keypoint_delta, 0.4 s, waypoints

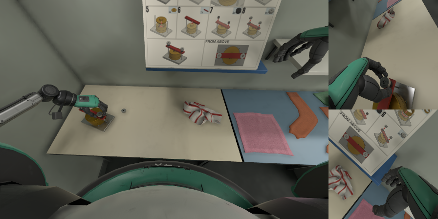R 394 237 325, -1 100 0, -14 0 99, 65, tips 15 7 124, 21 86 126, 4 86 125, -13 87 122, -28 89 109. L -347 536 328, -1 100 -1, -91 -1 -42, 28, tips 17 -25 125, 25 -67 126, 7 -69 125, -10 -43 56, -22 -42 51. Base. Head 2 55. Camera 1430, 0 83 55, 100 0 0

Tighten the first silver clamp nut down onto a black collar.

R501500500t500500500i500500500m500500500r500501500l500500500 L501500500519501475485500526t499501499i499498500m500500500r500503508l501502505 B500500500
